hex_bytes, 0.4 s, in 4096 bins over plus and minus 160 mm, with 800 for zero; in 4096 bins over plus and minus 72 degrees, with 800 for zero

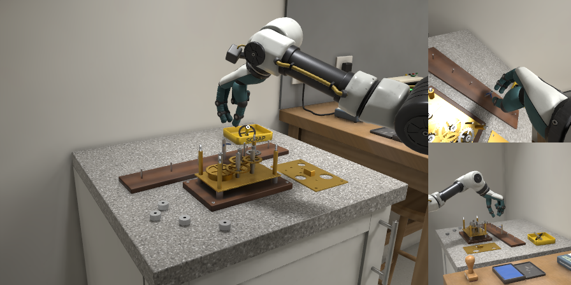R 41 235 855, -6 100 7, -62 -9 78, 15, tips 15 32 124, 24 62 125, 7 61 125, -10 41 66, -21 39 59. Base. Camera 1227, 0 32 95, 100 0 0

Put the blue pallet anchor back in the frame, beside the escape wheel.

7E48E18137FD7F9848D81800800800800800800800800800800800800800800800800800800
